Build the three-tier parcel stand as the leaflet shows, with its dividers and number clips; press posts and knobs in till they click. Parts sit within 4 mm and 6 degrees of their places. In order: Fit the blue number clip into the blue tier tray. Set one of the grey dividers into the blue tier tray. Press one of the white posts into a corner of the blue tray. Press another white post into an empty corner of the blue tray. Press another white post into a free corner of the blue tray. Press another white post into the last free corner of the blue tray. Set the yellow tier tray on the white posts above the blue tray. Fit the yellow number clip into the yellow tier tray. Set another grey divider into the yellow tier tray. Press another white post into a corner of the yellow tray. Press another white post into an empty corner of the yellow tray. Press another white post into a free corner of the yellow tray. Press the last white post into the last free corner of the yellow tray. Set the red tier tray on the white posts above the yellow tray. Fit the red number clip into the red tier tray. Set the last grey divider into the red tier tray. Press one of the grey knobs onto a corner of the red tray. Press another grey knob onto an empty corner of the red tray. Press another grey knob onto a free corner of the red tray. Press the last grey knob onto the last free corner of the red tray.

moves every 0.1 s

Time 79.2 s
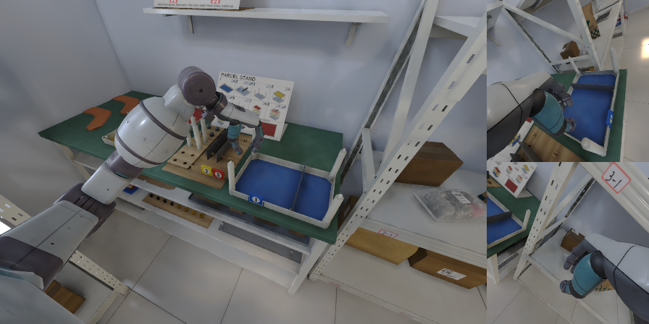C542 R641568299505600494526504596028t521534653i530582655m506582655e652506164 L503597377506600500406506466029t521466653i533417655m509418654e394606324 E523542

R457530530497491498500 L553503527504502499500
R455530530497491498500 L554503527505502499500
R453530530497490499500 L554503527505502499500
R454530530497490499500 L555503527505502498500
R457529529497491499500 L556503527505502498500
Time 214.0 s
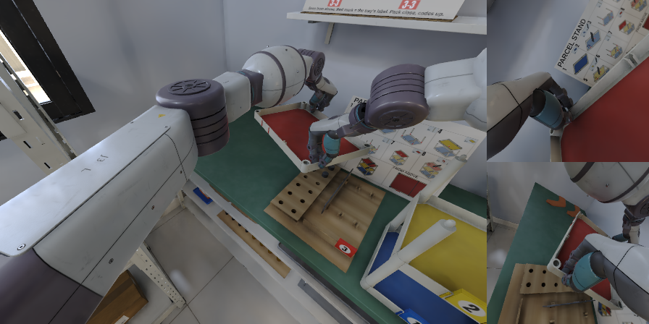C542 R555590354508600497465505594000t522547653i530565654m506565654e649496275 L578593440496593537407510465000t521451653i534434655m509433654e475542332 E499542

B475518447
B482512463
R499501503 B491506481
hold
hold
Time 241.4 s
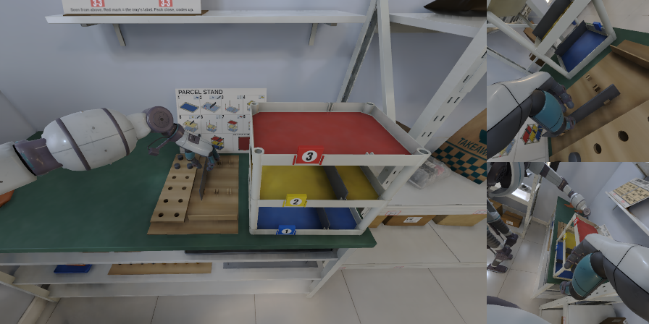C542 R629546299500600500406500533033t521531653i529585655m506585654e668565213 L461631391500598521400500499018t522462653i534424655m509423654e363563298 E499542

L500514500t500497500i500505500m500505500
L500507500t500497500i500505500m500505500
Lt500497500i500505500m500505500
Lt500496500i500505500m500505500
Li500506500m500505500
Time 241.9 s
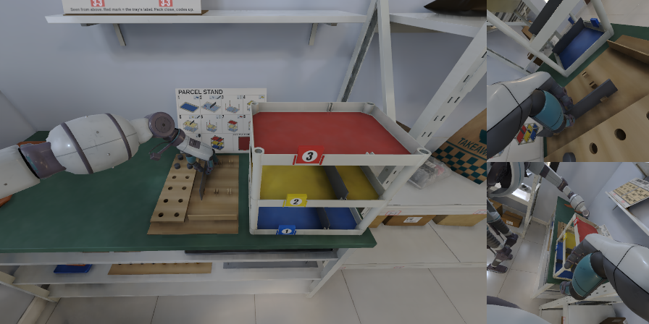C542 R629546299500600500406500533033t521531653i529585655m506585654e668565213 L461635391500598521400500499006t522457653i534432655m509430654e363564298 E499542

Lt499496500m500505500
L500499500t499496500i499501499
L500496500t501491497i498505498m500503498
L500491500t502480493i497510496m499508495
L500481500t503473488i497515494m498512492
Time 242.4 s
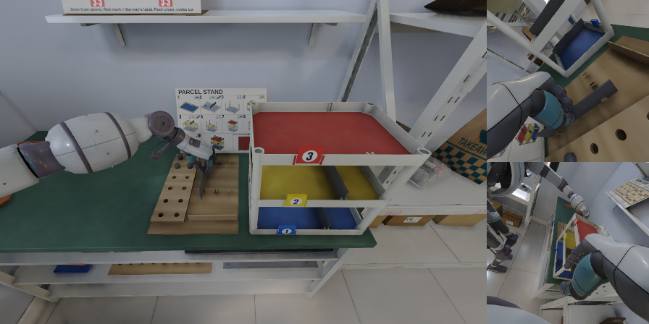C542 R629546299500600500406500533033t521531653i529585655m506585654e668565213 L461634391500598521400500499000t522454653i534434655m509434654e363563298 E499542

L502472499t503474489m498512493
L508460497t503474489i496515494m499513494
L516453495e501478506
L522449493e503475508
L525448493e505476509
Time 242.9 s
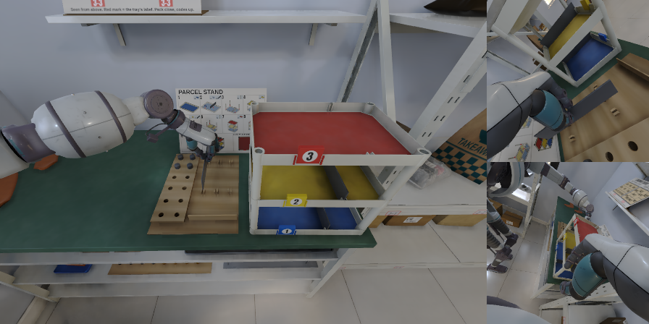C542 R629546299500600500406500533033t521531653i529585655m506585654e669565213 L465617389500598521400500499000t521453652i533435655m509435654e363555300 E499542

L525448492e506479509
L525447493500500499500e507477510
L524447492e508477510
L524447492e509477510
L524447492500501500500e512477511
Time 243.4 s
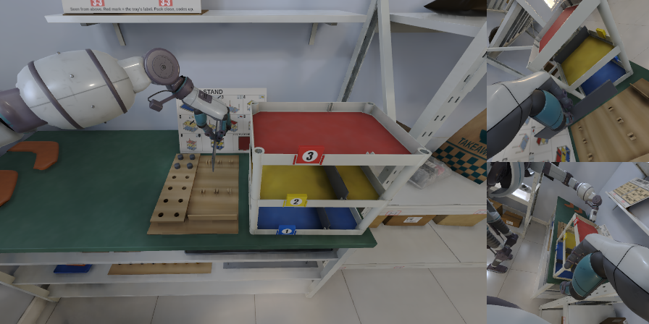C542 R629546299500600500406500533033t521531653i529585655m506585654e669565213 L478587385501598521400501499000t521453652i533435655m509435654e366544305 E499542

L525448493e514477512
L525448493500501499500e515475512
L525449492500500499500e514475511
L525448492e516474511
L526449492e519474512
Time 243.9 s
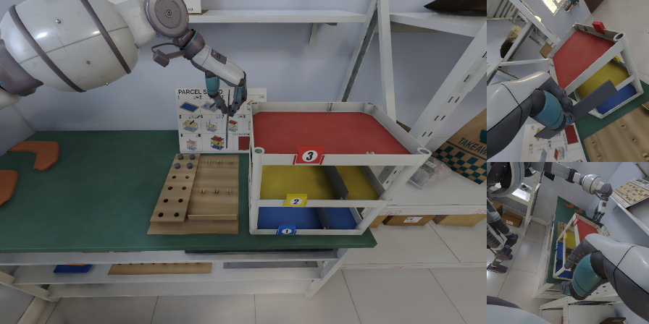C542 R629546299500600500406500533033t521531653i529585655m506585654e668565213 L490562381501598521400501500000t521453652i533435655m509435654e374531310 E499542

L528449491501500499500e521473512
L532455490e521474511
L541469487501501499500e526480514
L549486485e529487516
L555498484501501499500e530491516
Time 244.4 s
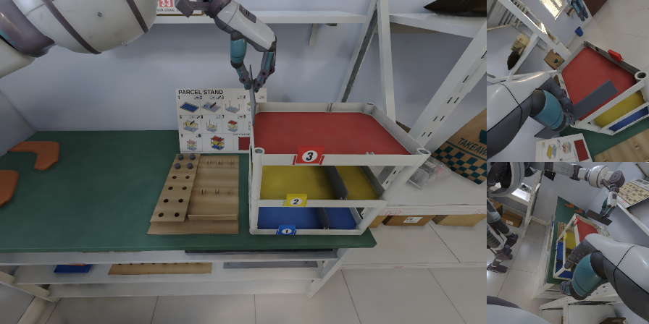C542 R629546299500600500406500533033t521531653i529585655m506585654e669565213 L509543376502597523400502501000t521453652i533435655m509435654e386520317 E499542

L556501484e532492516
L556501483501501498500e533491515
L555502482
L555501482
L556501483501500498500e538492513
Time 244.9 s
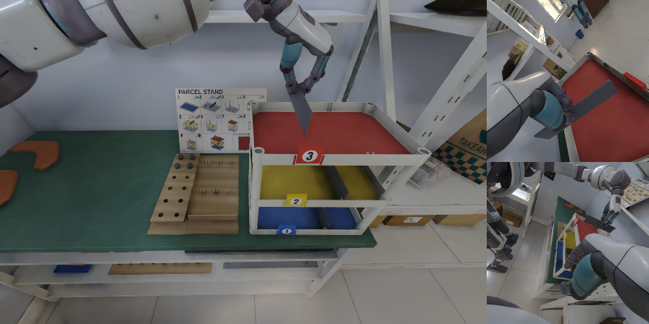C542 R629546299500600500406500533033t521531653i529585655m506585654e669565213 L537543367504597523400504502000t521453652i533435655m509435654e404516325 E499542

L555502484e538491511
L553502484501501498500e539492510
L546501485501501499500
L538502488
L526500492501500499500
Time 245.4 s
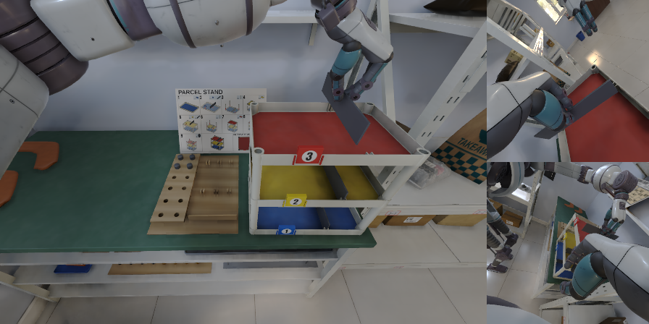C542 R629546299500600500406500533033t521531653i529585655m506585654e668565213 L561545359505597524400505502000t521453652i533435655m509435654e422512330 E499542

L517500495
L508500498
hold
hold
hold
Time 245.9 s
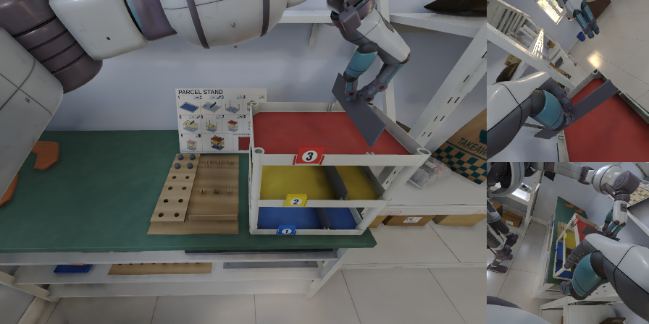C542 R629546299500600500406500533033t521531653i529585655m506585654e668565213 L566545358506597525400506502000t521453652i533435655m509435654e427512330 E499542

hold
L502504500498501498500
L503508501496502497500
L503512501497501497500
L501511501e499505501
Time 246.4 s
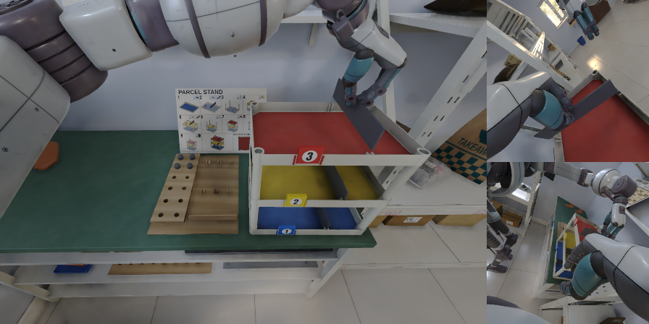C542 R629546299500600500406500533033t521531653i529585655m506585654e668565213 L567547358509597521400509504000t521453652i533435655m509435654e426516331 E499542

L500510499e498502500
L499508498e498502500
L499505497500499500500
L498506497499499500500
L500503499498500500500
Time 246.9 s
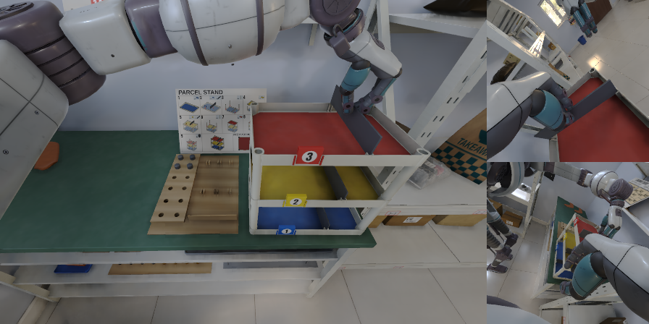C542 R629547299500600500406500533033t521531653i529585655m506585654e668566213 L567552357510597521400509502000t521453652i533435655m509435654e425517331 E499542

L501503501498501500500
L503502501498502500500
L502503501498502500500
L501505501
L499509501499499500500
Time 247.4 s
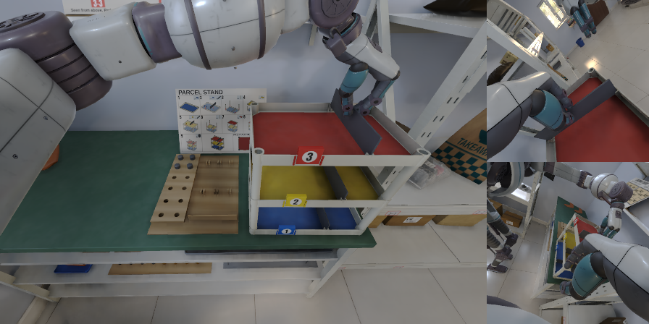C542 R629547299500600500406500533033t521531653i529585655m506585654e668566213 L567554357510598518401509504000t521453652i533435655m509435654e426520332 E499542

L499511501
L499511501499499500500
L500508501
L500504501
L500501500
hold
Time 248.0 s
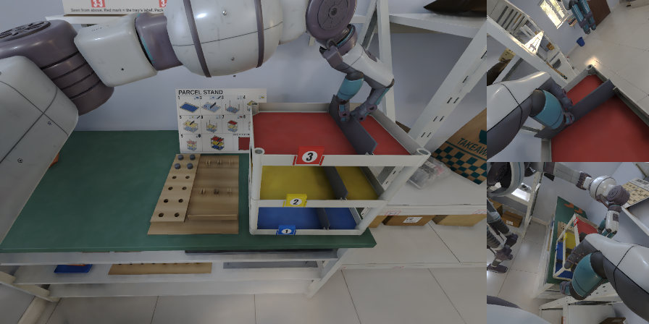C542 R629547300500600500406500533033t521531653i529585655m506585654e668566213 L567557358510598517400509503000t521453652i533435655m509435654e426522332 E499542

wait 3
Lt501486496i499507498m499507497
Lt500499500i500501500m500501500
Lt500501500i500499500m500499500
hold
Lt500500499i499499499m500499499
Lt500500499i500499500
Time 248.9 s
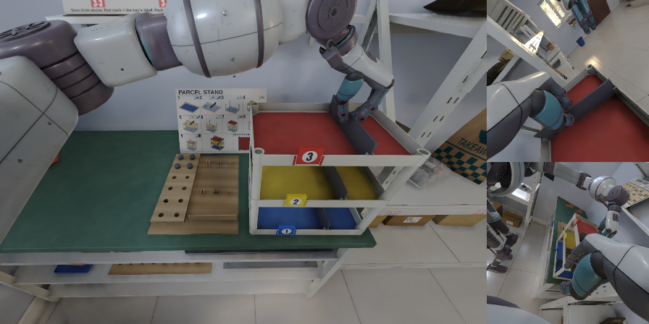C542 R629547299500600500406500533033t521531653i529585655m506585654e668566213 L567558358510598517400509503002t521456653i533433655m509433654e426522332 E499542

Lt500504500i500495500m500495500
Lt500509500i500488499m500488500
Lt500512500i500487499m500486500
Lt500512500i501487500m500488500
Lt500511501i501489501m500490501
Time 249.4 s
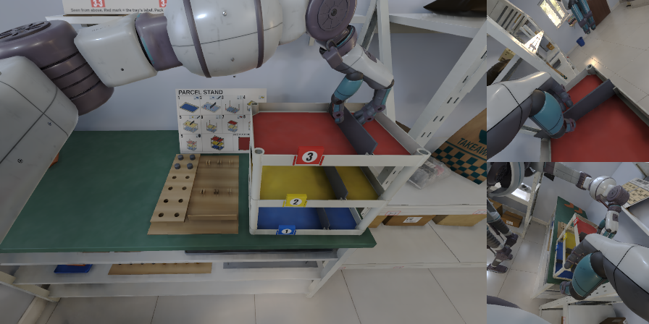C542 R629547299500600500406500533033t521531653i529585655m506585654e668566213 L567558358510598517400509503032t521469652i533417654m509417654e426522332 E499542

Li501492501m500492501
hold
Lt501500500i500498500m500498500
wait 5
L500499500
L500493500
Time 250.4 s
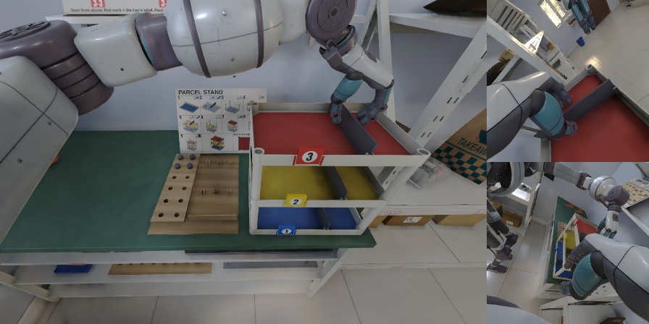C542 R629547299500600500406500533033t521531653i529585655m506585654e668566213 L567558358510598517400509503042t522474653i534411655m509411655e426522332 E499542

L500483500e500487498
L491475503500499500500
L475473509499496500500
L458479515498492500500
L448492518497490500500e459497489
